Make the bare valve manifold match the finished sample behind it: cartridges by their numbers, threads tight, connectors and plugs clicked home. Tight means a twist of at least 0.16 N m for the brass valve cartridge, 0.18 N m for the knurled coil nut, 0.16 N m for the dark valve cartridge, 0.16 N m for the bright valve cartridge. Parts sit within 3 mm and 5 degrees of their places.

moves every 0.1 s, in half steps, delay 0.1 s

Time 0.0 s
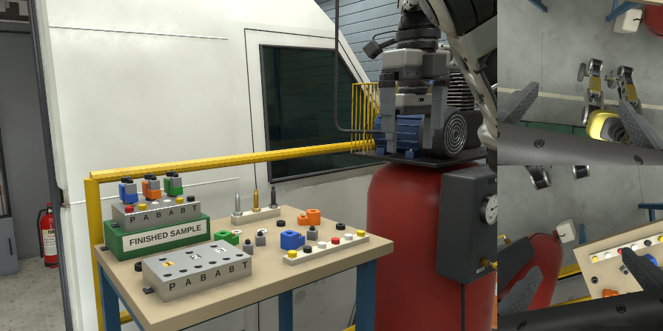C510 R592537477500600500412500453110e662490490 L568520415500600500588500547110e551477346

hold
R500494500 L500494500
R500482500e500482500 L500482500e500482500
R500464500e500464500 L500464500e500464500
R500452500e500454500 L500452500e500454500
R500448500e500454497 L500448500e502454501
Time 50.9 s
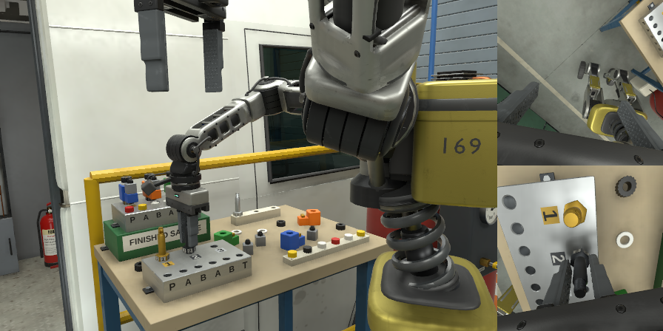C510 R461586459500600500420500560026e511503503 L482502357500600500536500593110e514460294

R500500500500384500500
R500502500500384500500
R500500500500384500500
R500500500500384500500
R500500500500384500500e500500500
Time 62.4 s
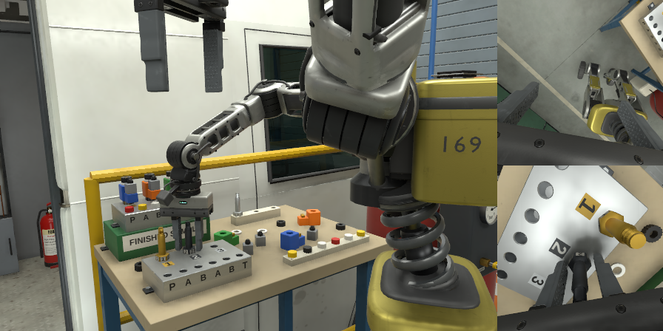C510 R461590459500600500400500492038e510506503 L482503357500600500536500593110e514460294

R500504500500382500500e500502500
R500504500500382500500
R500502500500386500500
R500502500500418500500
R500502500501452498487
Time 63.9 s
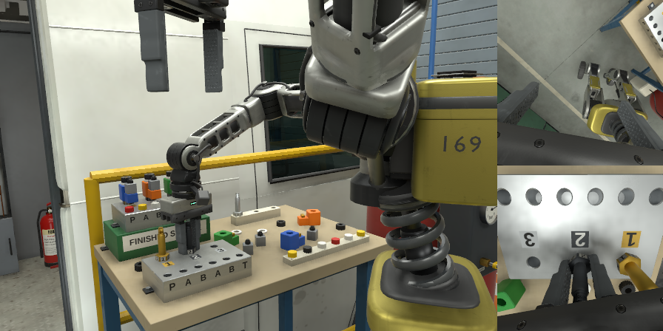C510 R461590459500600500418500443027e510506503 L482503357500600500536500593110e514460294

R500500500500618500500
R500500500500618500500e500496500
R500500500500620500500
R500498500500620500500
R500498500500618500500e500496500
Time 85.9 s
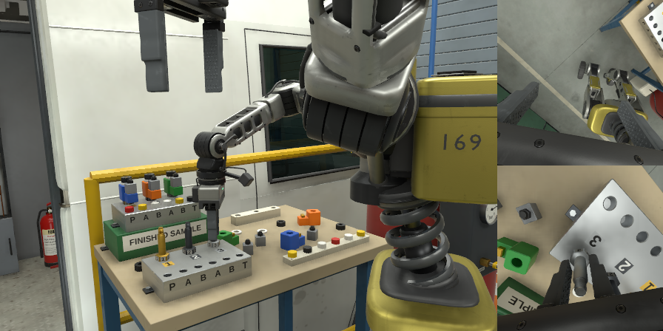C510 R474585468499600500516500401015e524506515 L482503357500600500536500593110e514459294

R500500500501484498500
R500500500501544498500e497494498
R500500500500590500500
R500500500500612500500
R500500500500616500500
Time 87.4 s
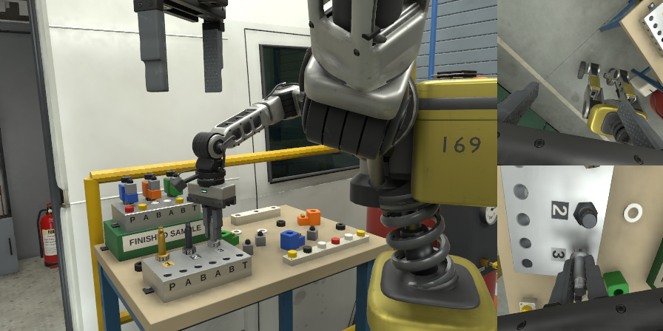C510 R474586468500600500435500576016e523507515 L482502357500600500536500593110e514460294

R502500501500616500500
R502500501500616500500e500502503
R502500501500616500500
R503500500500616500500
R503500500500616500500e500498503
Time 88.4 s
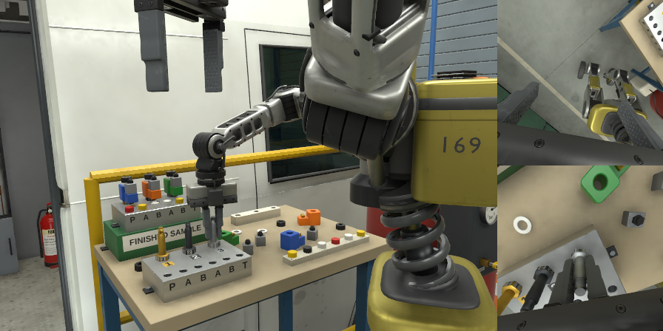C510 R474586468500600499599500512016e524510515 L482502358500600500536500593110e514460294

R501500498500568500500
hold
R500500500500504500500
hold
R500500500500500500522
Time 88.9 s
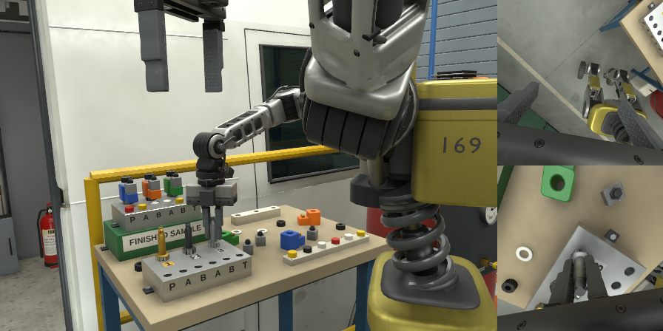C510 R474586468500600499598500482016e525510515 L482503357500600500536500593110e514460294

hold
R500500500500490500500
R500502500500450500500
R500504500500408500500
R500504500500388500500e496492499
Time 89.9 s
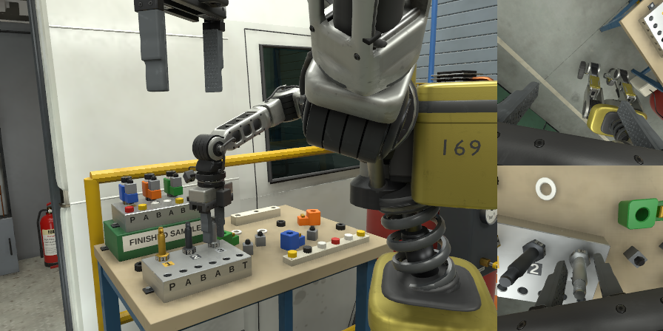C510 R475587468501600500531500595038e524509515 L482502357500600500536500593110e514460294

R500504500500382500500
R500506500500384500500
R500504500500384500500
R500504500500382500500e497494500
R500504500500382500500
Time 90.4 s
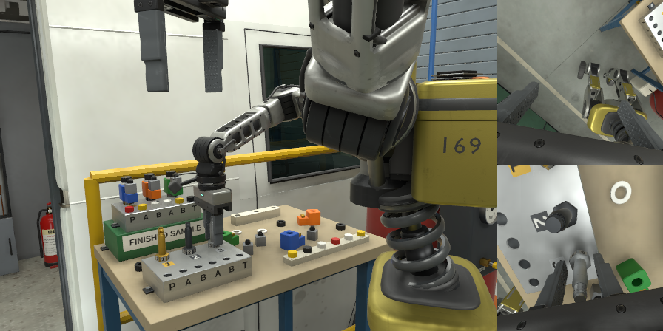C510 R475589468501600500431500572038e523508514 L482502357500600500536500593110e514460294

R499504502500384500500
R499504502500384500500
R500504500500382500500e497496500
R500504500500382500500
R500504500500384500500
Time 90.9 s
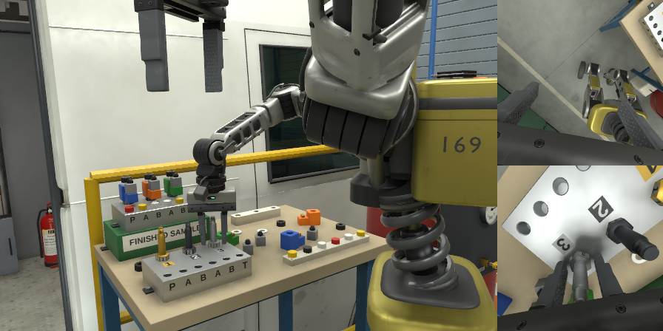C510 R474589468500600501404500472038e522508514 L482502357500600500536500593110e514460294

R500504500500384500500e500496500
R500504500500388500500
R500502500500418500500
R500502500500452500487
R500500500500480500500
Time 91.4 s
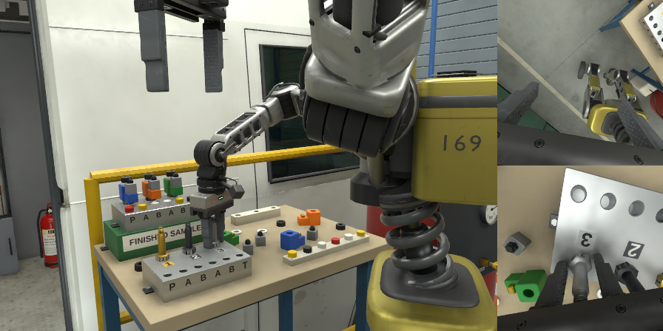C510 R474590468499600500456500410036e522507514 L482503357500600500536500593110e514459294

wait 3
R500500500500500500497
hold
hold
R500500500500544500500
R500500500500588500500e499500502
R502500501500606500500
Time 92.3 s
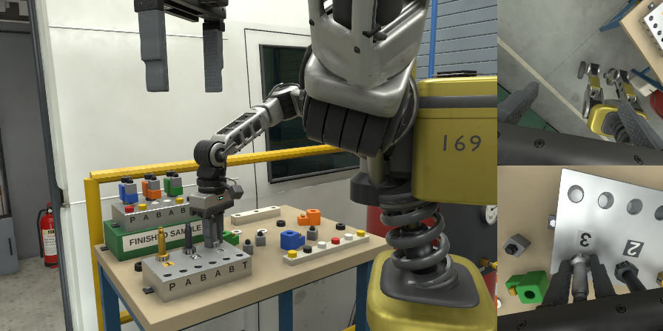C510 R474590468499600501432500427027e522508514 L482503357500600500536500593110e514459294

R502500501500608500500
R500500500500608500500e500500500 Le500502500
R500500500500606500500
R500500500500606500500
R500500500500608500500
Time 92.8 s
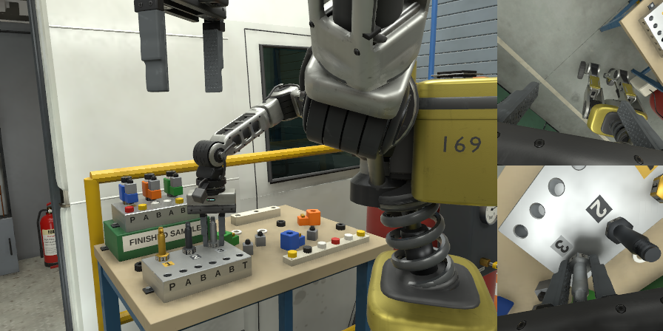C510 R474590468500600501401500517027e522509514 L482503357500600500536500593110e514460294

R500500500500608500500
R500500500500608500500e500502500
R500500500500606500500
R500498500500606500500
R500498500500608500500
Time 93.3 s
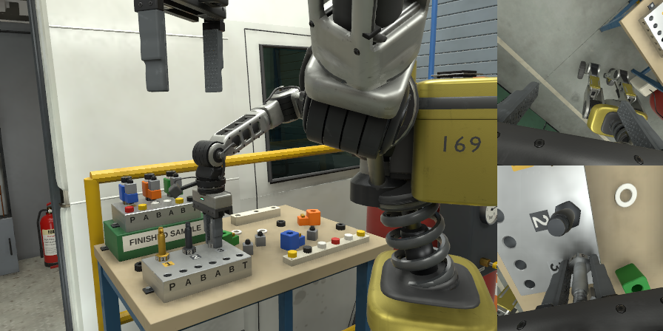C510 R474590468501600500460500592027e523510514 L482503357500600500536500593110e514460294

R500498500500608500500e503502502
R500498500500606500500
R500498500500606500500
R500498500500608500500e502498501
R500498500502606501500
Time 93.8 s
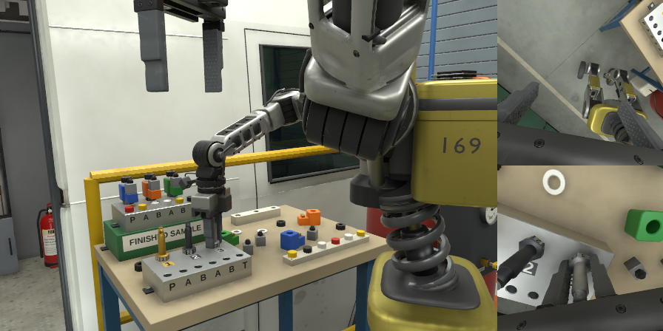C510 R474590468501600499555500583027e523511515 L482502357500600500536500593110e514460294

R500498500502592501500
R500498500500572500500
R500498500500542500500
R500498500500518500500
hold
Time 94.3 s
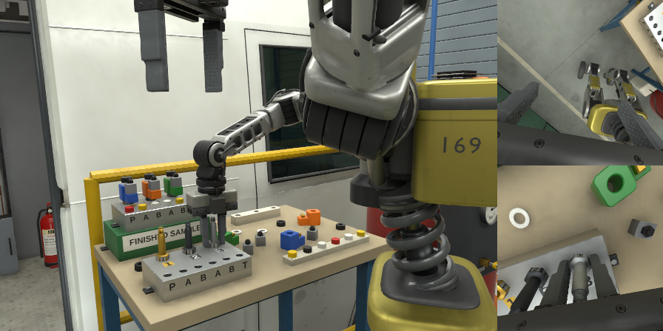C510 R474590468500600500589500545029e524512515 L482503357500600500536500593110e514460294

hold
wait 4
R500496500500504500510
R500496500500504500508
hold
hold
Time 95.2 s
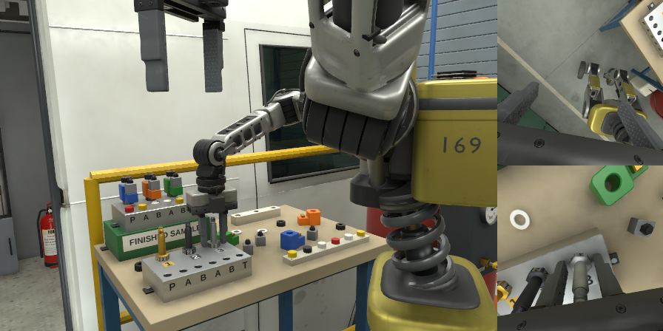C510 R474590468500600500590500543037e524512515 L482503357500600500536500593110e514460294

R502500501
hold
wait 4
R500502500
hold
hold
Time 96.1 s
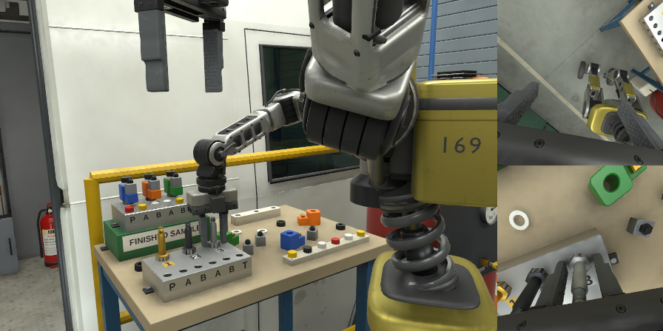C510 R474590468500600500590500543037e524512515 L482503357500600500536500593110e514460294

hold
R500490500
R500474500
R500446500
R500426500500498500516
R500424500
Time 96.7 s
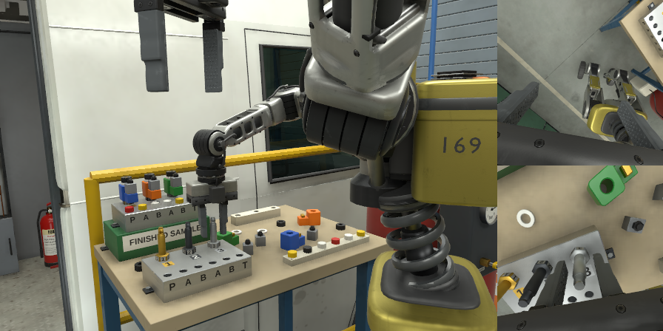C510 R474580468500600500590500544053e525507516 L482503357500600500536500593110e514460294

R506436502500494500500
R524462512500472500500
R545486523500446500500
R569498535498422499500e566496532
R584500542498404499500e587494536
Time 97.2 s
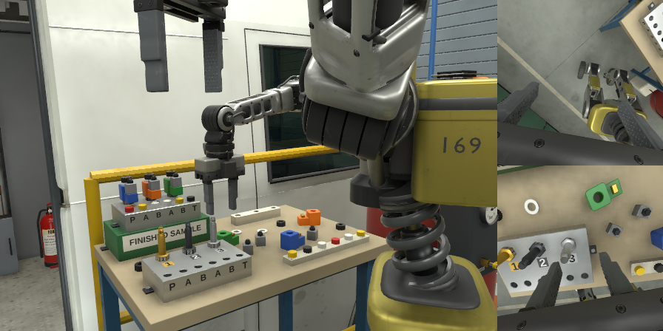C510 R484571472500600500568500573053e535503521 L482502357500600500536500593110e514460294

R590500544500396500500
R592504542501394498500
R590518544501394498500
R590540544500396500500
R587560544500398500500e608522502
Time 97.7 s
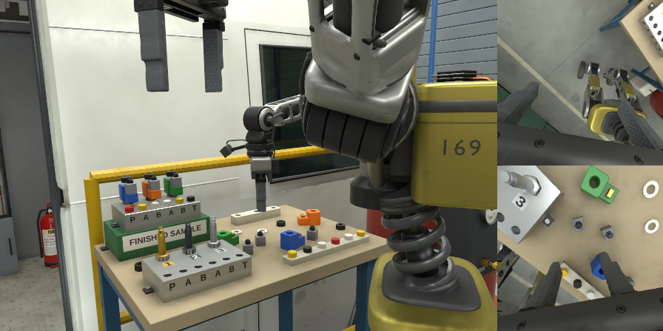C510 R508575484500600500478500598053e564507528 L482503357500600500536500593110e514460294

R581568539501404498500
R560554527501430498500
R535534517500458500500
R514514508500480500500
hold
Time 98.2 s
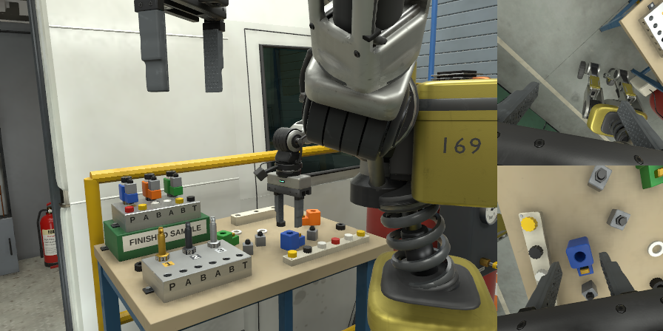C510 R522587491500600500430500572053e580510527 L482503357500600500536500593110e514460294

hold
R500518500
R500538500
R500548500
R500546500
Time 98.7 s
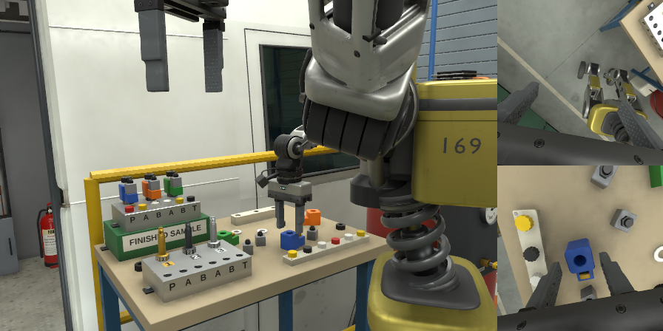C510 R522593491500600500430500572053e578511527 L482503357500600500536500593110e514460294

R501532498
R500518500
hold
R500502500
R500500500500502500460
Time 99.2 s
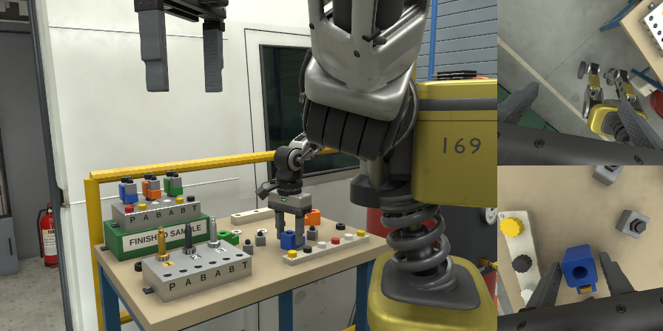C510 R522598491500600500430500572053e576512527 L482503357500600500536500593110e514460294

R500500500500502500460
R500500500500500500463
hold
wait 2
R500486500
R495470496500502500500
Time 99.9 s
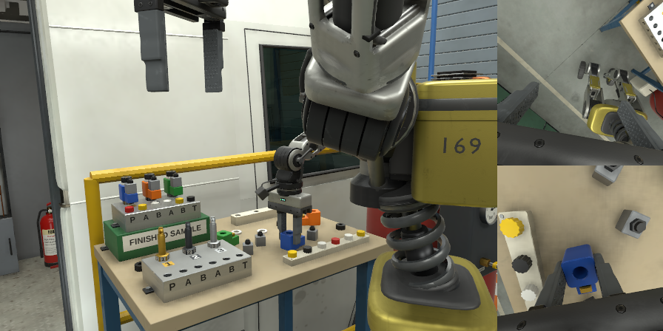C510 R522597491500600500431500572038e576512527 L482503358500600500536500593110e514460294

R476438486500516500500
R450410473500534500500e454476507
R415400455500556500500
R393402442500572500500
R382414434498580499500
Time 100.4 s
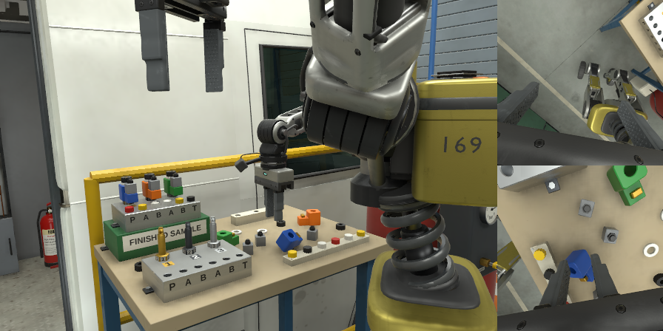C510 R505575482500600500463500593000e559505528 L482503357500600500536500593110e514460294

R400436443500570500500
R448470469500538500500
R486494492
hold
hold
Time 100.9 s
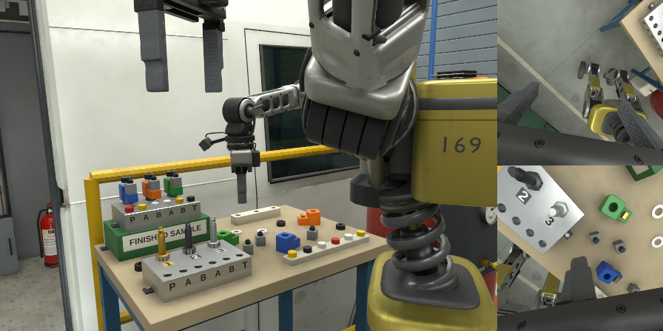C510 R492567474501600500494500600000e543502524 L482502358500600500536500593110e514460294

R500502500500498500540
R509506505500492500540
R526518513500478500540
R557540528500452500522
R583562541500430500500
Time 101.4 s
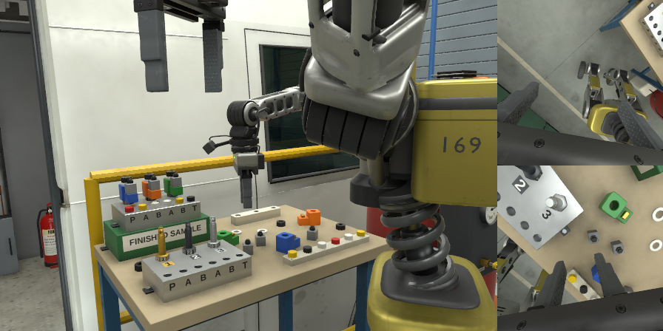C510 R498571477501600500475500597053e549504526 L482503357500600500536500593110e514460294

R596572546500420500500
R594570542499422502500
R570552531500442500500
R539530518500466500500
R514512508500484500500
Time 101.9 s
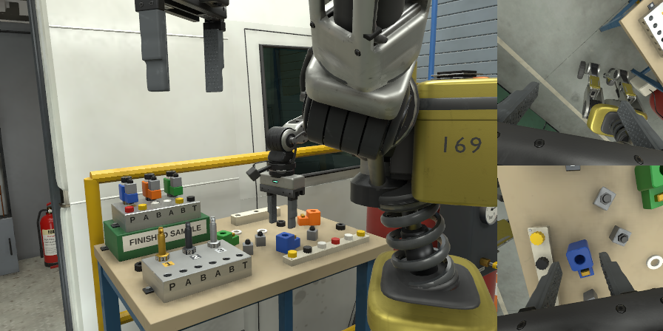C510 R518586487500600500427500568053e573510528 L482502357500600500536500593110e514460294

R503502502
hold
hold
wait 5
R500518500
R500538500
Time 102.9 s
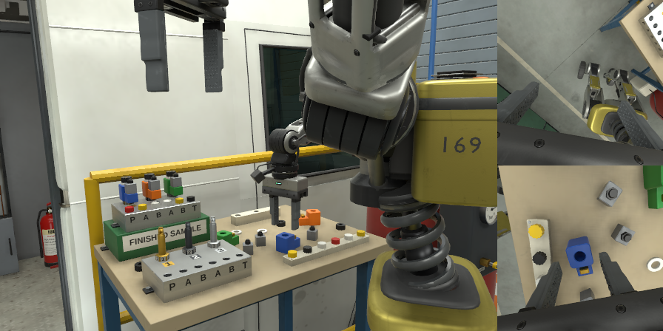C510 R518587487500600500425500566053e574510528 L482503357500600500536500593110e514460294

R500548500
R500546500
R500534500e480504499
R500518500
R499506502
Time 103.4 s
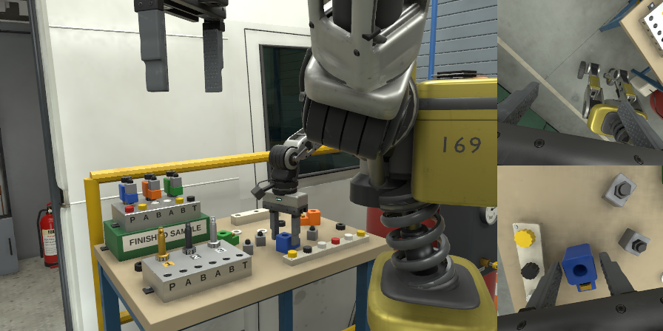C510 R518598487500600500425500566053e569512528 L482502357500600500536500593110e514460294

hold
hold
R500500500500500500460
R500500500500500500460
R500500500500500500460
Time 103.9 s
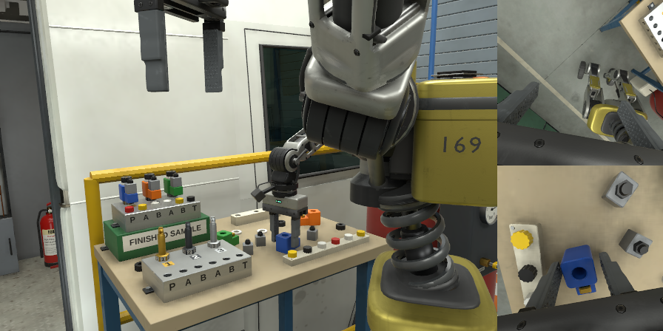C510 R518598487500600500425500566038e569512528 L482503357500600500536500593110e514460294

R500500500501500498490
R500500500500500500490
R500500500500500500490
hold
hold
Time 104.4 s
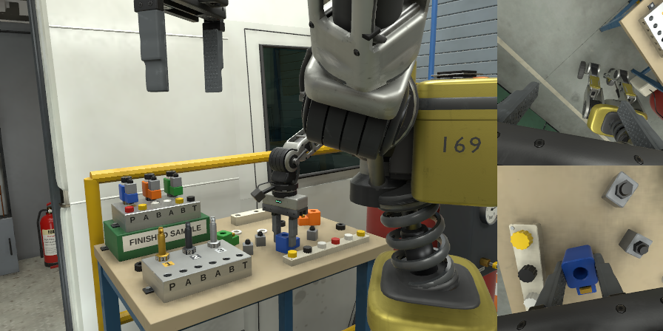C510 R518598487500600500425500566038e569512528 L482503357500600500536500593110e514460294

hold
hold
R500488500
R497472498500502500500
R479442488500516500500
R455416477500532500500
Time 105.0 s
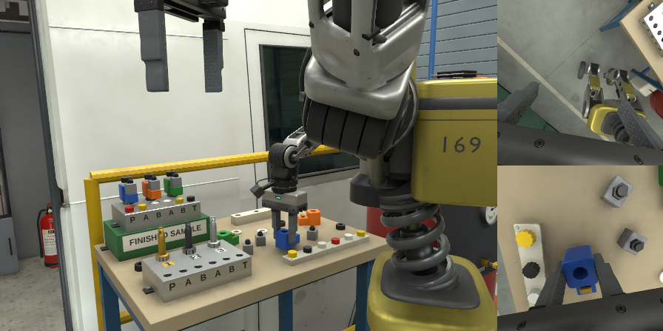C510 R517592486500600500429500570038e569511528 L482502358500600500536500593110e514460294

R423404462500556500500
R397402446500574500500e381464489 Le499500502
R385408439500584500500e366456475
R383422438500586500500
R385452439500588500500
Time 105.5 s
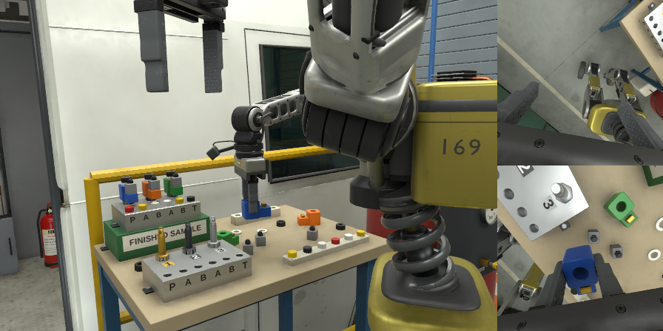C510 R490568472501600500487500599038e540502523 L482503357500600500536500593110e514461294

R384480440500588500500
R384496440502586501500
R382500439500586503500
R387502440500586503500
R394502446500580503500
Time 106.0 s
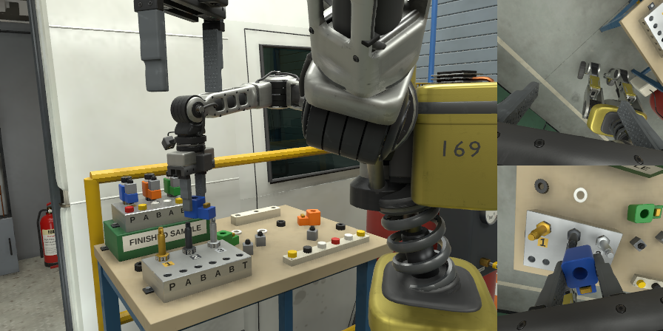C510 R459565456501600500562500578038e512501504 L482503357500600500536500593110e514461294

R420502462500558500500
R453502478500536500500
R479502494500516503500
hold
R499500502
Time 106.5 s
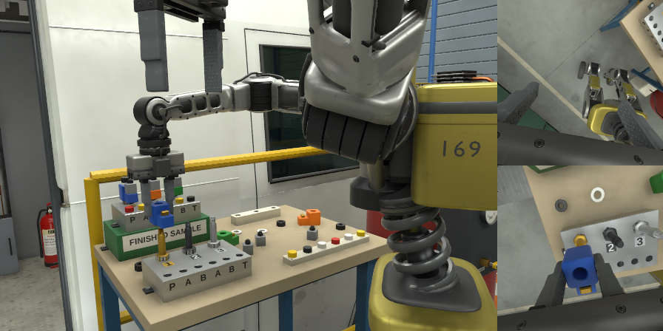C510 R447565450500600500583500556038e504502494 L482503357500600500536500593110e514461294

R500500500500500500500
hold
R502508501
R502518501
R502526501
R502532501
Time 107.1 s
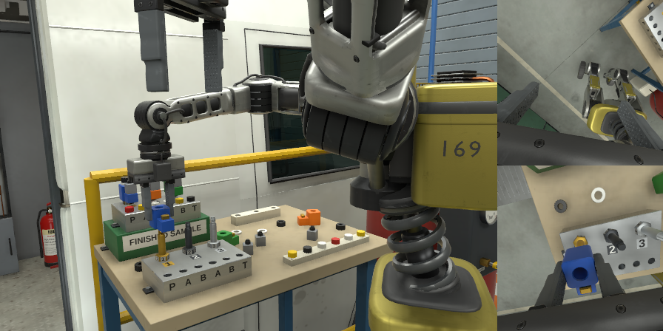C510 R448569450500600500583500556038e504504494 L482503357500600500536500593110e514461294

R500540500500502500500
R500546500
R500546500
R500542500
R500532500
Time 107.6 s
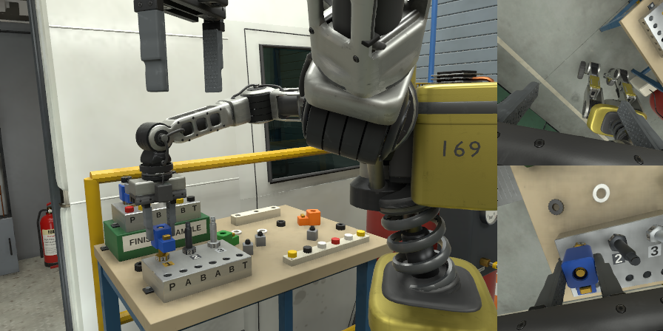C510 R448581450500600500583500555038e503510493 L482503357500600500536500593110e514461294

R500520500
R500508500
hold
hold
R500500500500500500510
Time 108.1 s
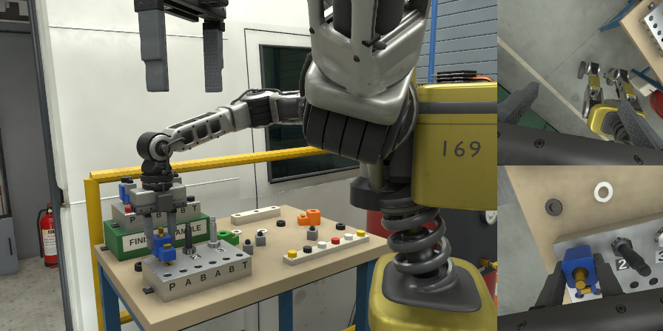C510 R448584450500600500583500555038e503511493 L482503357500600500536500593110e514461294

R500500500500500500508
hold
hold
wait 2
R500490500
R500474500
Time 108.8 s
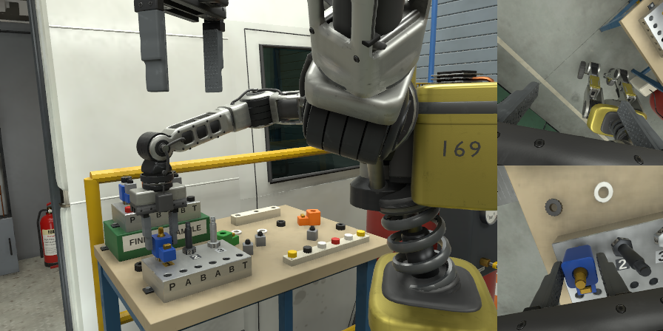C510 R448583450500600500583500555046e503511493 L482503357500600500536500593110e514461294

R500450500
R503438502500498500500
R514450514500494500500
R530474529501490498508
R557490553501482498500
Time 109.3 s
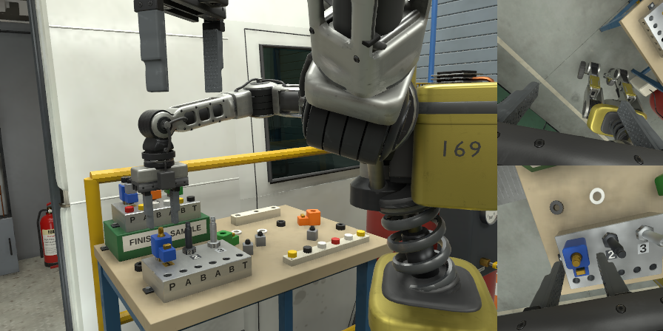C510 R451571453500600500581500558054e506505498 L482503357500600500536500593110e514461294

R581498575500474500500
R592500586500470500500
R594500588498468499500
R594500588498468499500e607492568
R595502586501468498500e610496557
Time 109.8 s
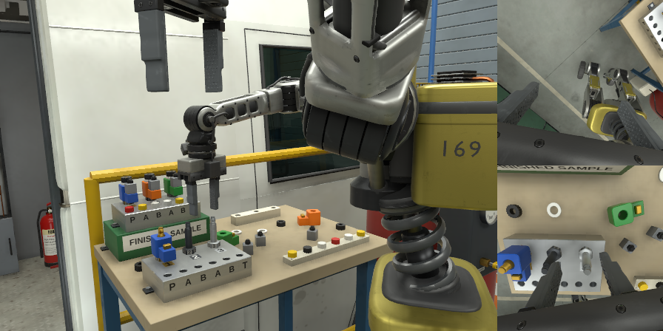C510 R477571477500600500560501580054e531503519 L482503357500600500536500593110e514461294

R595500586501468498500e619502549
R594500588501468498500
R594502588501468498500
R595500586498468499500
R594500588498470499500
